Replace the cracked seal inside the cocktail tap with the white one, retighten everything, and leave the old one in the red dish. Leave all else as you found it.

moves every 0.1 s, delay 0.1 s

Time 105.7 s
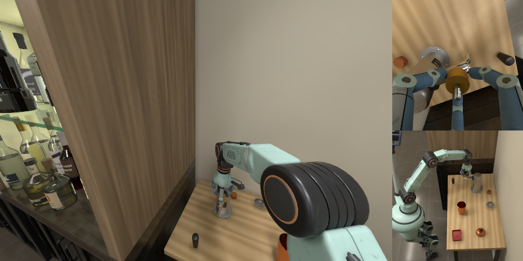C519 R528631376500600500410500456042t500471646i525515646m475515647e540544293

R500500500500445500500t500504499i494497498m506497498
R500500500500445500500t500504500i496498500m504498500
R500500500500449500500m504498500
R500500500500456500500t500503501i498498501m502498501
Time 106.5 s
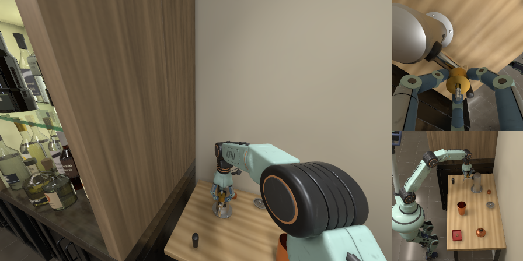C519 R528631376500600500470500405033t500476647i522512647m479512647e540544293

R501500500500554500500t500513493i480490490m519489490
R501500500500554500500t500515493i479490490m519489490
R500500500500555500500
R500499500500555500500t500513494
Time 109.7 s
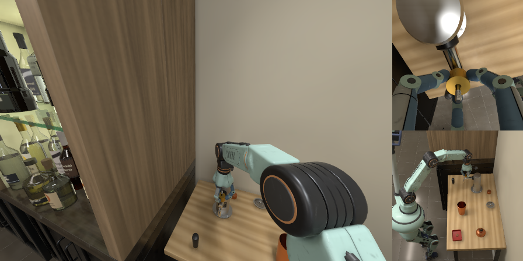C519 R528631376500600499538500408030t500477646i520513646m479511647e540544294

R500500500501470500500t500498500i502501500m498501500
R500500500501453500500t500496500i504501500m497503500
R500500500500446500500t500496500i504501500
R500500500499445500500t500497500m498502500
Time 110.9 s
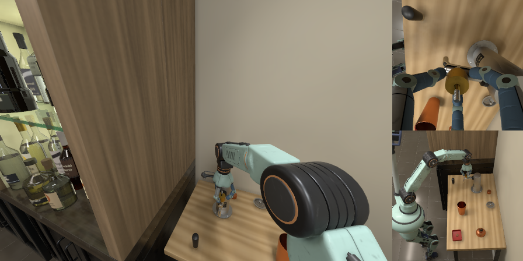C519 R528631376500600501546499589043t500471646i526515647m474515647e540544293

R500500500499445500500
R500500500500445501500
R500500500500444501500
R500500500500445500500
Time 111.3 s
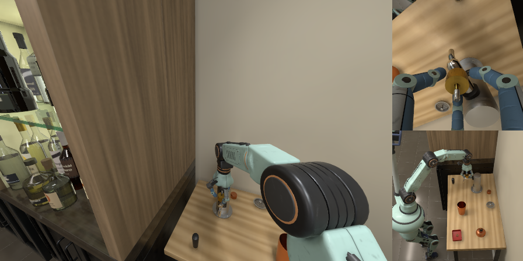C519 R528631376500600500465500593043t500471646i526515647m474515647e540544293

R500500500500445500500
R500500500500445500500
R500500500500444500500
R500500500500444500500
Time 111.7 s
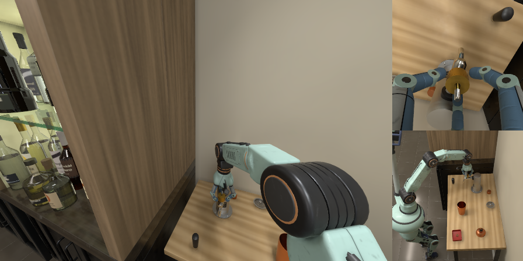C519 R528631376500600500407500536043t500471646i526515647m474515647e540544293

R500500500500445500500
R500500500500445500500
R500500500500445500500
R500500500500445500500i499500499m502499499
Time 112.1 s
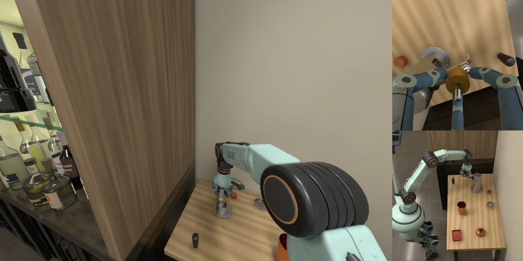C519 R528631376500600500410500456043t500471646i526515647m474515647e540544293

R500500500500445500500t500504499i494497498m507496498
R500500500500445500500t500504500i496498500m505497500
R500500500500449500500
R500500500500456501500t500503501i498498501m498501501
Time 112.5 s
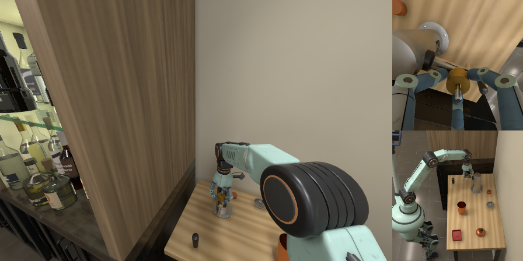C519 R528631376500600500470500405034t500475646i522513646m479512647e540544293

R500500500500478500500t500504501i497498501
R501500500500504500500t500504500i501500500
R500500500500529500500t500502499i496497498m505497498
R500501500500547500500t500507496i490494495m512493495
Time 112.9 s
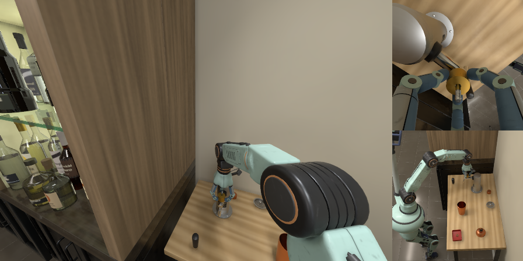C519 R528631376500600500470500405033t500477647i522512647m477513647e540544293

R500500500500554500500t500511494i484491492m517490492
R500500500500555500500t500514494i481490491m519489491
R500500500500555500500i481491491m518489491
R500499500500556500500m517489491
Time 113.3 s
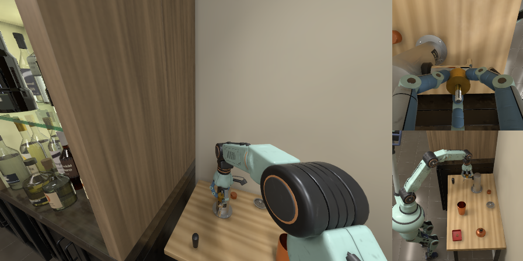C519 R528631376500600500410500457029t500478646i521510646m481512646e540544293

R500500500500555499500
R500500500500556499500
R499499500500555500500
R500500500500555500500
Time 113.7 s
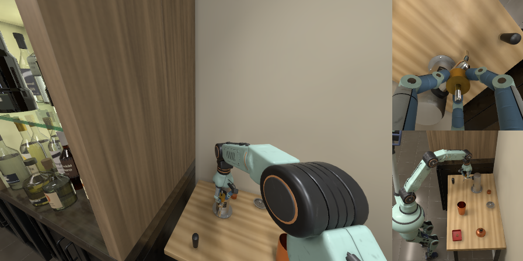C519 R528631376500600500407500537029t500478646i521510646m480511646e540544293

R500500501500555500500
R500500501500556500500
R500500501500555500500
R500500501500555500500
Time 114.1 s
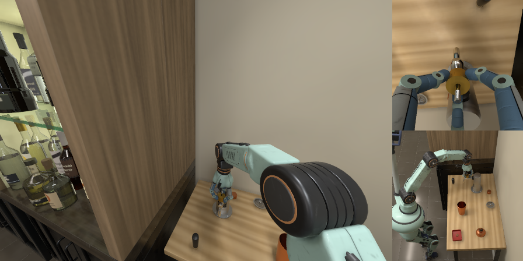C519 R528631376500600500465500594029t500478646i521510646m481511646e540544294

R500500501500556500500
R500500501500556500500i481493491m516489491
R500500501500556499500
R500500501501556499500
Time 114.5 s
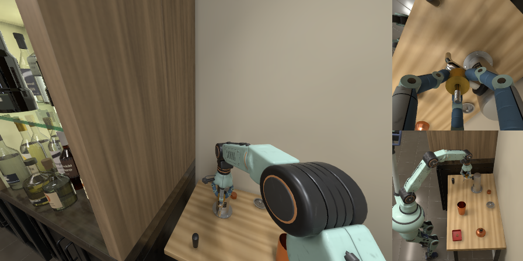C519 R528632376500600499547501588029t500478646i520510646m480510646e540545294

R500500501501555500500
R500500500500555500500
R500500500500556500500t500514494i483491492m518490491
R500500500500556499500
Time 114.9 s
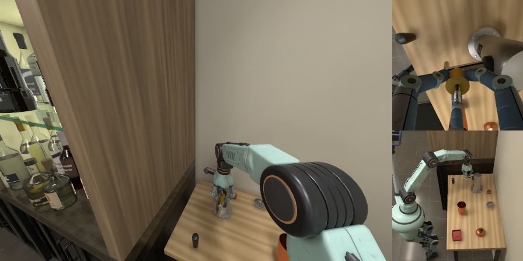C519 R528632376500600500597500526029t500478646i519511646m479510646e540544293

R500499500500556499500
R500500501500555500500
R500500500500555500500
R500500500500554499500
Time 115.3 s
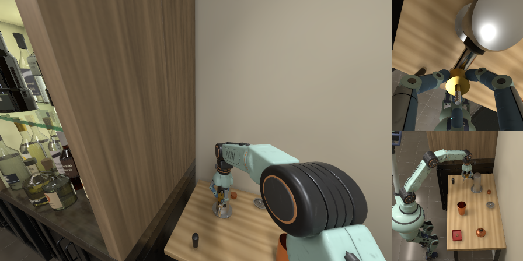C519 R528632376500600500584500446029t500478646i520511646m480511646e540544294

R500500500500552499500
R500500500500545500500
R500500500500527500500
R500500500500509500500t500511495i485492493m515490493
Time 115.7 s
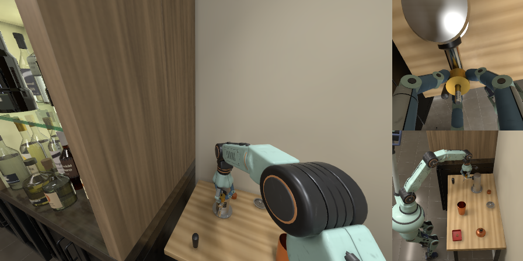C519 R528632376500600500536500407029t500478646i520511646m480511646e540544294

Rt500509496i488494494m512492494
hold
R500500500500499500500t500507497i491495496m509493496
R500500500500495500500t500502499i497498499m503498499
R500500500500487500500t500499500i501500500m499501500
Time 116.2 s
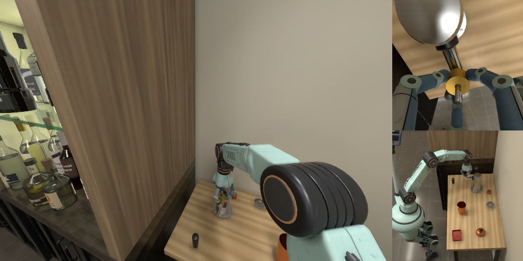C519 R528632376500600500537500407030t500477646i520511646m479511646e540544293

R500500500500470500500t500497500i503501500m498502500
R500500500500454500500t500496500i504502500m497503500
R500500500500446500500
R500500500500445500500
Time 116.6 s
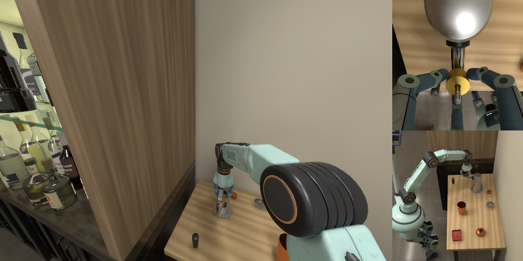C519 R528632376500600500578500437037t500474646i523513646m476513646e540544293

R500500500500445500500t500498500i501501500m499501500
R500500500500444501500i501501500m499501500
R500500500500445501500
R500500500500445500500t500499500
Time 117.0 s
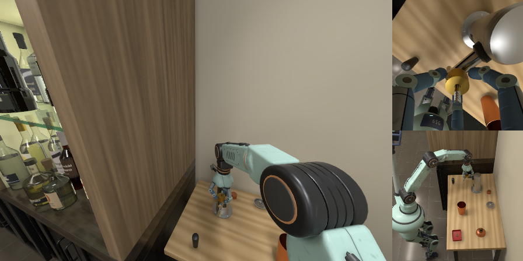C519 R528632376500600500599500515041t500472646i525514646m475514646e540544293

R500500500500445500500
R500500500500444500500
R500500500500445500500
R500500500499446500500
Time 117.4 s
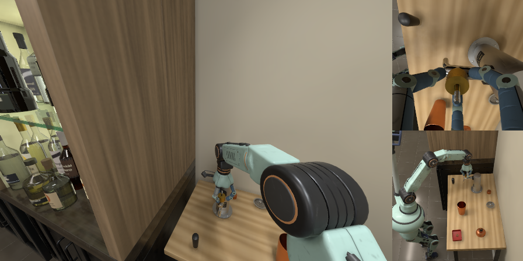C519 R528632376500600500554500584042t500471646i525514646m475514646e540544293

R500500500499445500500
R500500500500444501500
R500500500500444501500
R500500500500446500500
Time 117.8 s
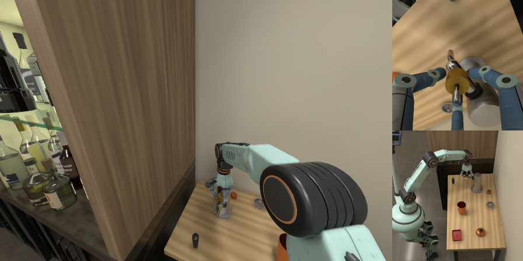C519 R528632376500600500475500597042t500471646i525514646m475514646e540544293

R500500500500445500500
R500500500500444500500m501500500
R500500500500444500500t500507498i490495497m510495497
R500500500500446500500t500504500i496498500m504498500
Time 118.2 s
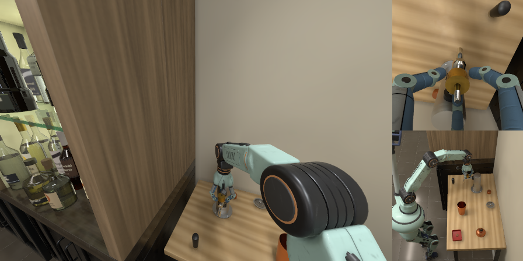C519 R528632376500600500412500547042t500471646i525514646m475514646e540544293

R500500500500449500500t500503501m503498501
R500500500500455500500t500498501i501500501m499500501
R500500500500473500500t500509496i487492494m513492494
Rt500521490i474484484m527485483
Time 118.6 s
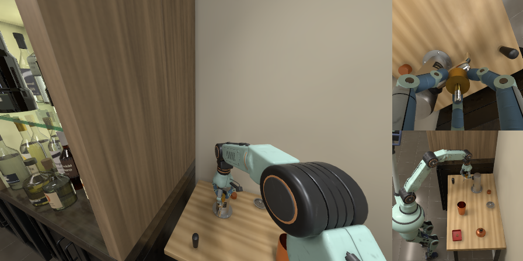C519 R528632376500600500402500479035t500474646i522513646m478512647e540544293

Rt500523488i470482480m530484480
Rt500517492i477486486m523488486
hold
hold
R501499500500506500500
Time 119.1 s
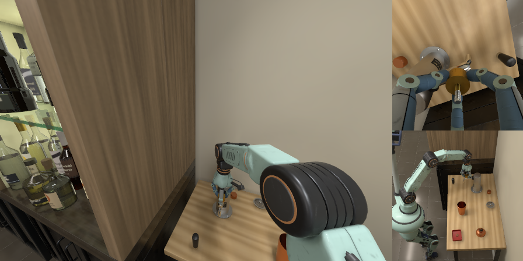C519 R528632376500600500403500476030t500477645i520513645m481510645e540544293

R501499500500515500500
R500499500500529500500t500518492i476484485m524487486
R500499500500543500500t500520490i472482482m527486483
R500499500500549500500i474483483m526486484
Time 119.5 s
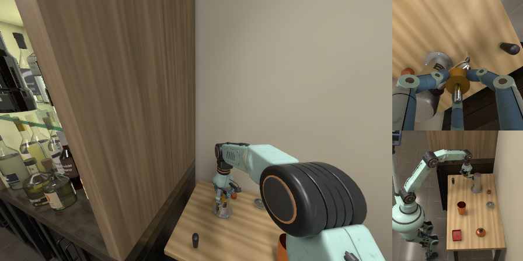C519 R528632376500600500402500517029t500477645i520512645m481510645e540545294

R500499499500550500500i472483482m527486483
R500499499500551500500t500523488i469481479m529484480
R500499499500551500500t500524487i468480477m531483478
R500499499500550499500
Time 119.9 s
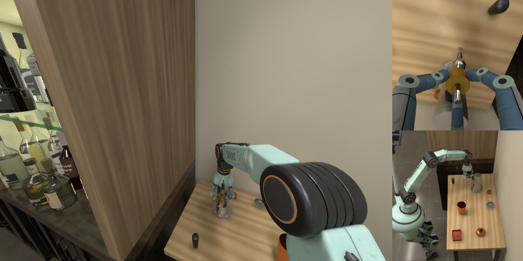C519 R528632376500600500440500580029t500477645i520512645m481510645e540545293

R500499500500548499500
R499499500500542500500
R499499500500535500500
R499499500500529500500
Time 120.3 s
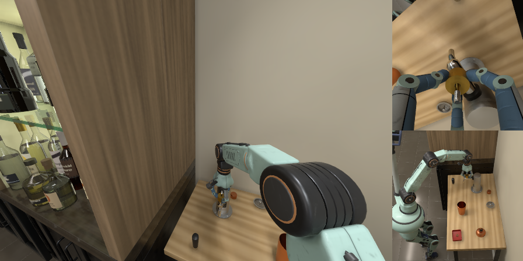C519 R528632376500600500500500600029t500477645i520512645m481510645e540545294

R499499500501525500500
R499499500501524500500
R499499500500523500500
R499499500500523500500
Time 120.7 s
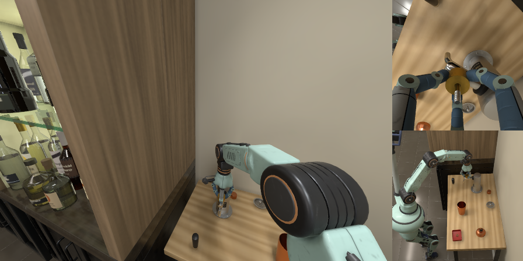C519 R528632376500600500536500593029t500477645i520512645m481510645e540544293

R499499500500524499500
R499499501500524499500
R499499501500523500500
R499499501500523500500
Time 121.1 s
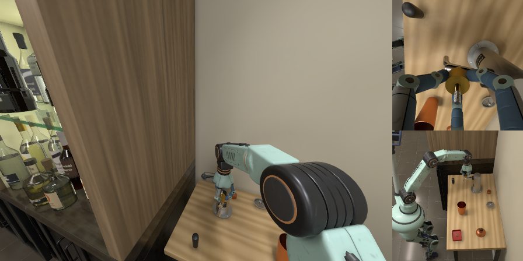C519 R528632376500600500567500575029t500477645i520512645m481510645e540544294

R499499501500524500500
R499499501500524500500
R499499501500524500500
R499499501501524500500i466487477m527479478
